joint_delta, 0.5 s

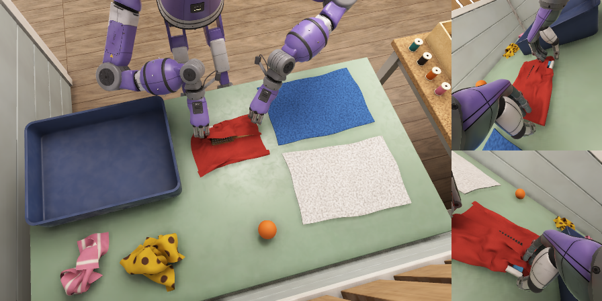R joints 68 34 -61 124 16 -99 73, 462 -81 41, 0 1 -100, 99 -14 0, 33, tips 15 23 124, 21 71 125, 4 71 125, -13 71 122. L joints 104 58 -98 120 55 -43 29, 460 119 43, 0 0 -100, -71 71 0, 21, tips 15 -29 125, 21 -65 126, 4 -65 126, -13 -65 122. Torso joints 404. Base. Camera 955 -135 1040, -36 10 -93, 25 97 1

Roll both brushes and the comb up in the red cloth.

R481503490482477528504501t500500500i500500500m500500500r500500500 L464489496485458519513500t500500500i500500500m500500500 B500500500
